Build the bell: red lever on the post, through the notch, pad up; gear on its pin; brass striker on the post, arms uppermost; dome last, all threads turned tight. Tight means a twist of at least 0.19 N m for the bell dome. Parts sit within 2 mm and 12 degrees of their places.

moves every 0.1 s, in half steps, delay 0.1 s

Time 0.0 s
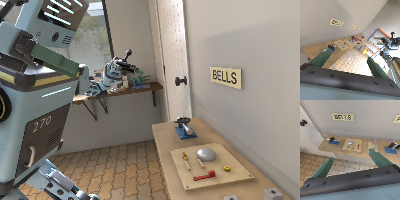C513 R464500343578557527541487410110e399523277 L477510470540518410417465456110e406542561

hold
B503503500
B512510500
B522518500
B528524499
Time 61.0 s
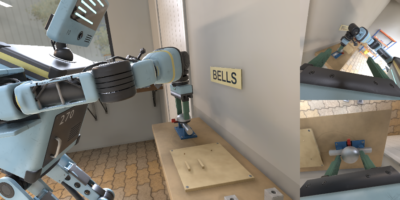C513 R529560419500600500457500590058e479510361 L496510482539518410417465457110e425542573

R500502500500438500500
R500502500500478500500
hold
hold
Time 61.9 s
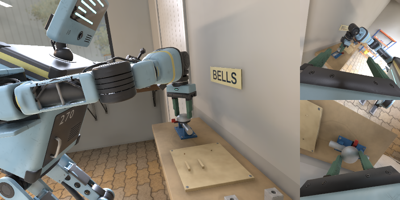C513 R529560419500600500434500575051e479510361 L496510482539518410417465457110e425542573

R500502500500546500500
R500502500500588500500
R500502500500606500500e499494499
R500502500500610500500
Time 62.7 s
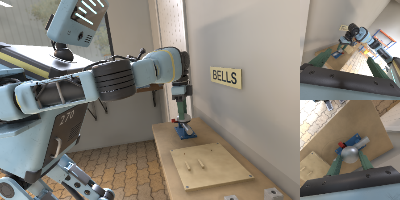C513 R529560419500600500562500579051e479509361 L496510482539518410417465457110e425542573

R500502497501610499500
R500502497501610501500
R500502497501610501500e500494500
R497502497500610500500
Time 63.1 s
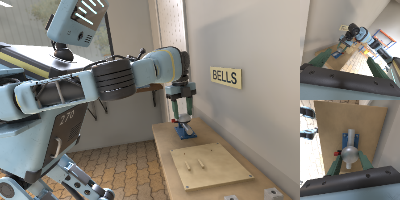C513 R530560419500600501599500517051e479508361 L496510482539518410417465457110e425542573

R497502497499610501500
R497504497499610501500
R497504497499610501500
R497504497501608501500
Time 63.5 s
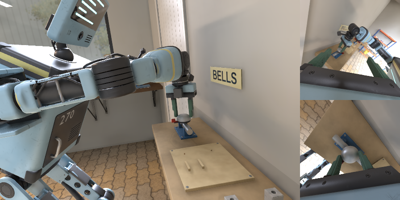C513 R530560419501600500579500438050e479507361 L496510482539518410417465457110e425542573

R497504497501610501500
R496504498499610501500e497492500
R496504498499610501500
R496504498500610503500
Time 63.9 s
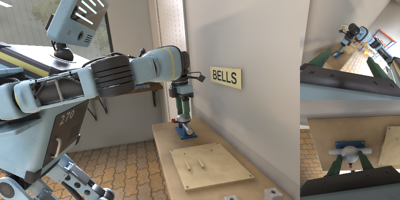C513 R530559419501600500507500400050e479506361 L496510482539518410417465457110e425542572

R496504498501608501500
R496504498501608501500
R496504498500610503500
R496504498500610503500
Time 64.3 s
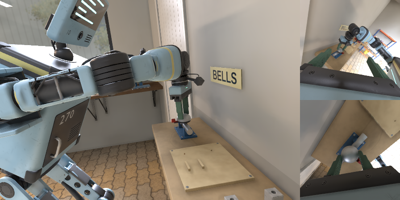C513 R530559419500600500423500436050e479505361 L496510482539518410417465457110e425542572

R497504500500608500500e500490503
R497504500500610500500
R497504500501610501500
R497504500500602503500
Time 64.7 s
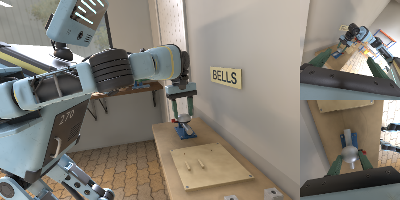C513 R530559419501600500400501503050e478503361 L496510482539518410417465457110e425542572

R497502500499564501500
hold
hold
hold
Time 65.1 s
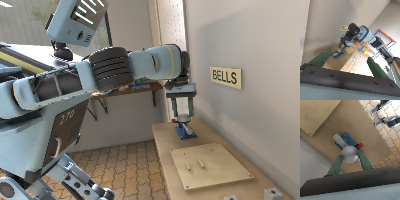C513 R530559419500600500409501541050e478502361 L496510482539518410417465457110e425542572

R497504500501500501509
hold
hold
hold
hold
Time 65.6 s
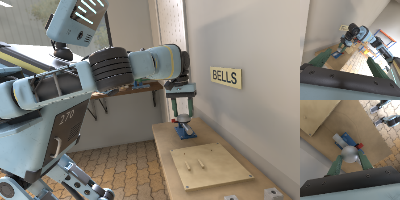C513 R530559419500600500409500541050e478502361 L496510482539518410417465457110e425542572

hold
hold
hold
R500498500500476500500
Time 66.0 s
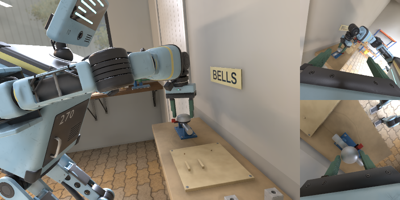C513 R529560419500600500409500541059e478503361 L496510482539518410417465457110e425542572

R500498500500436500500
R500498500500408500500
R500498500500400500500
R500498500499400499500
